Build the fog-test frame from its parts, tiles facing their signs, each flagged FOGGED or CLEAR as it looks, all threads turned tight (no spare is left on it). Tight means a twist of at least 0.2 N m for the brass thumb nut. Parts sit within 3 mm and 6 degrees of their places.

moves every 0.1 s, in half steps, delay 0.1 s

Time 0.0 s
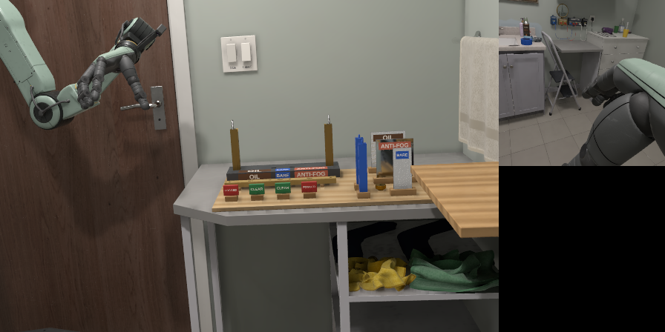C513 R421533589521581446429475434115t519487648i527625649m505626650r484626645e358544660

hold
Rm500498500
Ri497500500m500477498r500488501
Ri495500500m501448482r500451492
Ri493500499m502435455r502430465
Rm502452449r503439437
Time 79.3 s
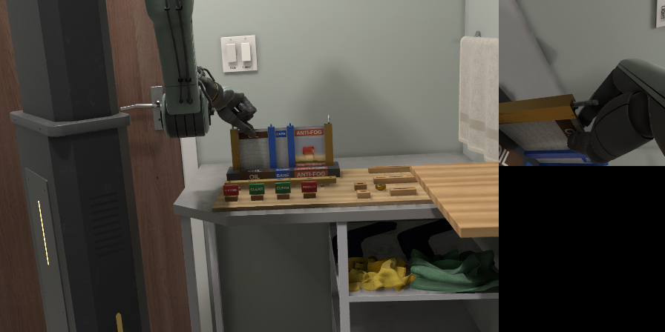C513 R496571676564577502516483597004t520538650i522572653m508549592r487551569e462540559

Rt501469497m502563528r500499507
Rt501480496i504514497m502534505r500499506
Ri503513497m501516500r500498505
hold
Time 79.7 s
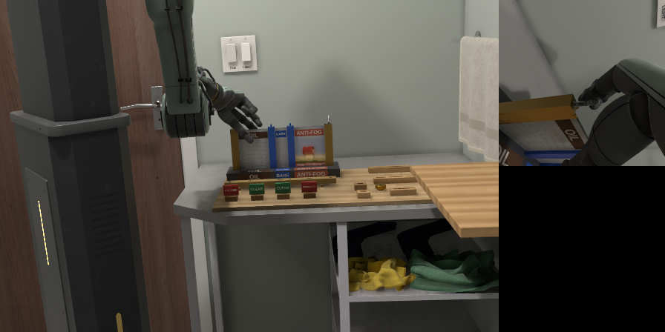C513 R496571677564577502516483597106t520492649i529615652m508619650r487549577e462540559

hold
R494486498t500501501i500499500m500498500
R486470498t500505501i500495500m500494499
R479456494t500508501i500492500m500491499
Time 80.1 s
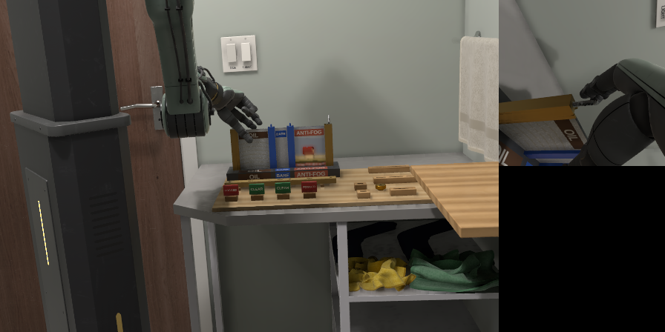C513 R496570676564577502516483597115t519488648i531622650m508625650r487548580e462540559

R479446486499500504500t500510501i500494499m500490500
R489444464498498514500t500511500m500489500
R502450440498496524500t500511500i500495499m500489500
R518470426497496532500t500510500i501493500m500489500
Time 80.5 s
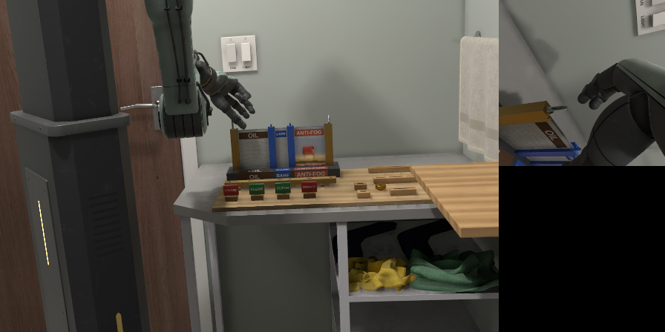C513 R492559673561580503516484597095t519499649i530612651m508614650r487548580e461541558

R530492421496494536500t500510500i501490500m500489500
R540520422494494536500t500511500i500490500m500489500
R547544428494496536500t500510500i500490500m500495500
R549564443496496536500t500502500i500496500m500495500
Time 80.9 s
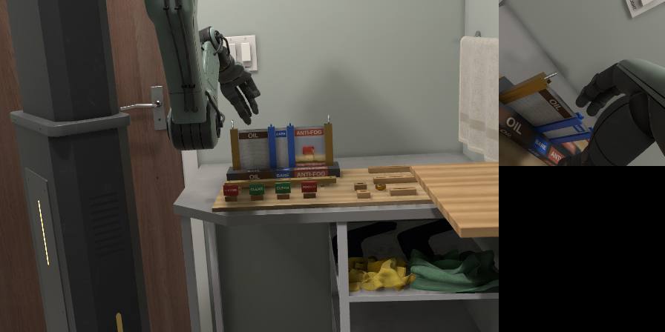C513 R496557656538592503515490598070t519512649i531602650m508599650r487548580e468546547

R544576458497494534500t500502500i500496500m500497500
R538584473497496534500t500498500i500499500m500499500
R533588486496496532500t500504500i500497500m500499500r500500499
R522582494498496522500t500501500m500499500r500501500
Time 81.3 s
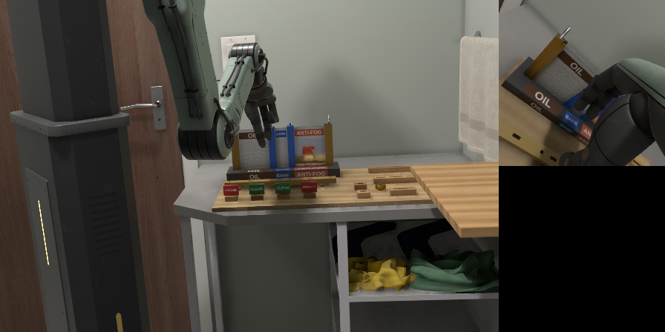C513 R505574646512599502512497599061t519516649i531596650m508595650r487548580e474549538

R513568499499498512500m500499500
R504550499t500505499i500496499m500496499r500500499
R502530499t500501500i500499500m500499500r500499500
R501516498
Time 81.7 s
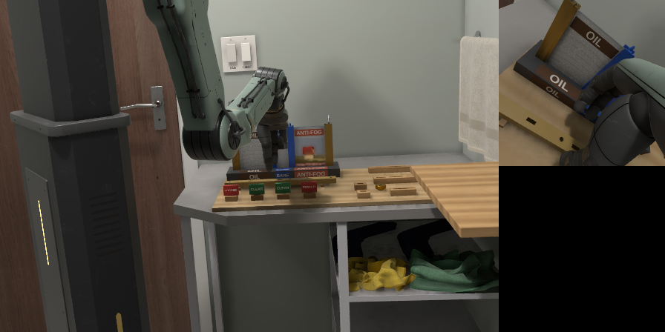C513 R508589645500600500510500599057t519518649i531593650m508594650r487549580e476549537

R500508500i500502500r500500501
Rm500501500
hold
hold
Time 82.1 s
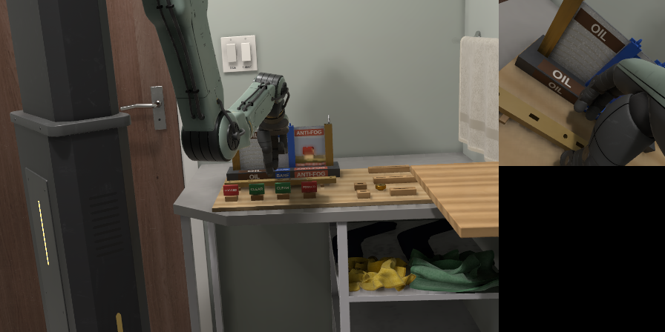C513 R508592645500600500511500599056t519518649i531594650m508593650r487548580e476549536

R500512500502500501500t500504500i500496500m500496500
R500524500t500506500i500495500m500495500
R501532498i500495500
R502532501t500505500i500495500m500495500
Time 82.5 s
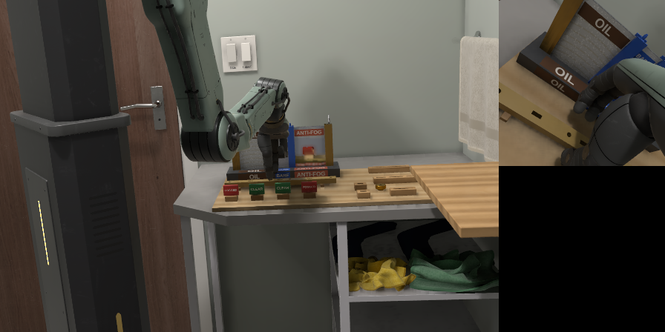C513 R508596645500600501511499599047t519523649i531589650m508589650r487548580e476549535

R500530500t500504500i500495500m500495500
R500522500t500504500i500495500m500495500
R500512500t500505500i500495500m500495500
R501504498t500505500i500495500m500495500
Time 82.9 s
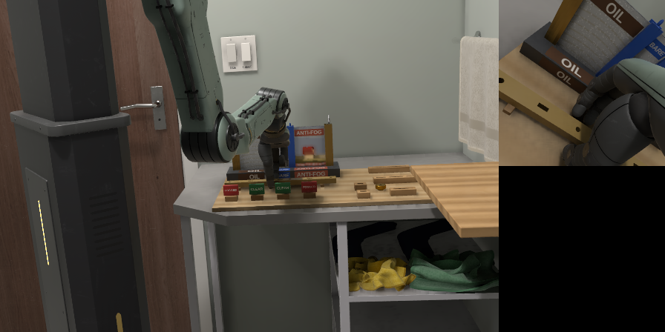C513 R508601645500600501511499599038t520527649i531584650m508584650r487548580e476549535

Rt500505500i500495500m500495500
R500500500t500505500i500495500m500495500
Rt500505500i500495500m500495500
Rt500505500i500495500m500495500
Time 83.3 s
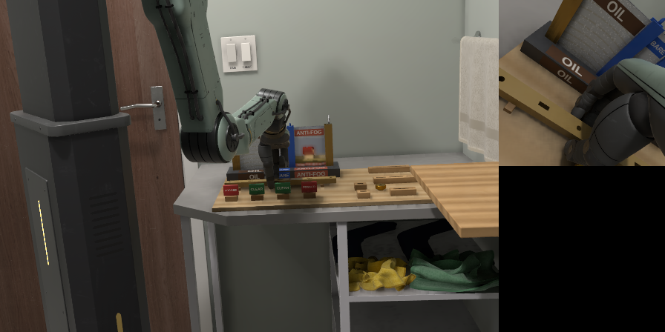C513 R508602645500600501511499599026t520533649i531578650m508578650r487548580e476549535

Rt500505500i500495500m500495500
Rt500501500i500494500m500501500
Rt500506498i499498499m500498499r500500499
Rt501513496i499496498m500495498r500500497
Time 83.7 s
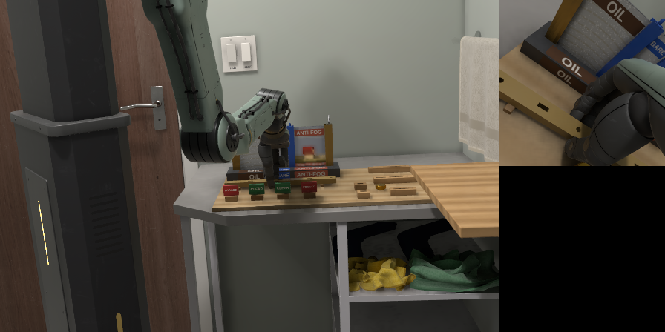C513 R508601645500600501511499599022t520534650i531574651m508576650r487548580e476549535

Rt502520494i498493497m499492497r500500496
Ri499491497
Rm499491497r500500496
hold
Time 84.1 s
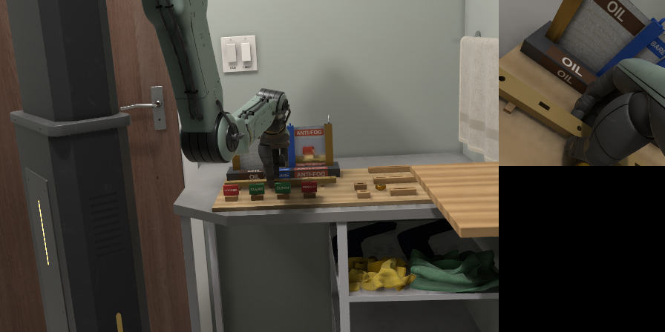C513 R508602645500600501511499599019t520537648i531575650m508575650r487548576e476549535

R500496500r500500497
R500486500r500501497
R500472500
R499458502r500501497
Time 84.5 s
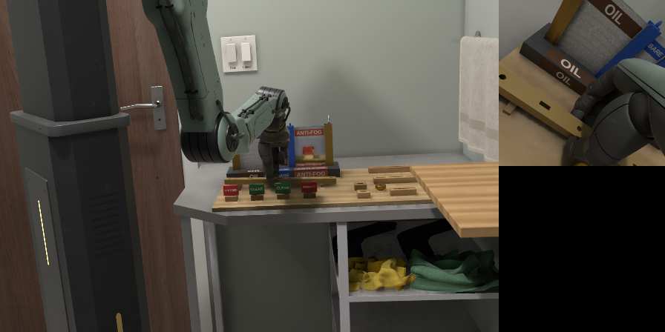C513 R508598645500600501511499599019t520537649i531574650m508575650r487549571e476549535

R501446504
R501434511r500501497
R502424517
R504414522
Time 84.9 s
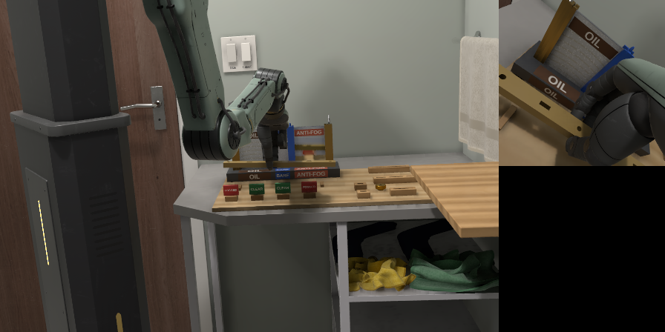C513 R508586647500600501511499599019t520537649i531574650m508575650r487550569e476548537

R503408526t501518495r499502499
R504406530
R505408535
R507414543
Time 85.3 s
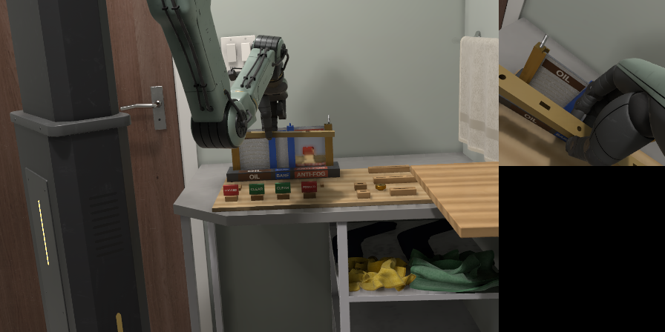C513 R509564654500600501511499599019t519537649i531574650m508575650r486552567e481543550

R508422554
R509444565
R508470569
R506498562
